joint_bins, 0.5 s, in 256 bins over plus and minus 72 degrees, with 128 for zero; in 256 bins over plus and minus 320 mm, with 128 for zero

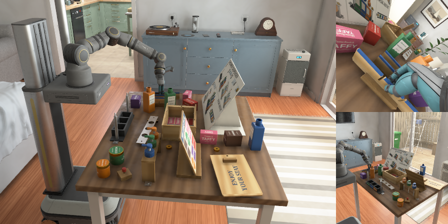R joints -66 73 -51 73 19 68 110, 483 180 46, -1 0 -100, 8 -100 0, 0, tips 13 32 104, 18 45 105, 3 45 106. Torso joints 577. Base. Camera 649 -1364 692, -7 89 -44, 100 9 1

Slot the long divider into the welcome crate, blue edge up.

126 121 125 131 125 132 125 0 128 128 128 128 128 128 128 128 128 128 128 128 128
